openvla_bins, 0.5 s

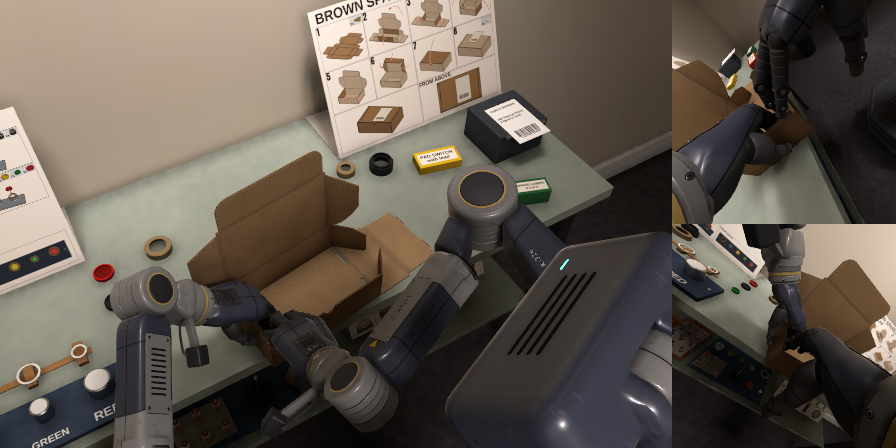R -70 211 998, -13 45 88, -52 -79 33, 96, tips 15 -12 123, 21 105 124, 4 106 125, -13 106 122, -28 104 102. L -135 186 1071, 8 62 78, -87 42 -25, 5, tips 15 -45 124, 21 -65 124, 4 -63 124, -12 -61 121, -28 -63 109. Base. Camera 1758, -2 -65 -76

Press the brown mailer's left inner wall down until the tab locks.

128 133 133 128 128 128 255 128 128 128 128 128 128 128 128 128 128 128 128 128 128 128 128 128 128 128 128 128 1 128 128 128 128 128 128 128 128 128 128 128 128 128 128 128 128 128 128
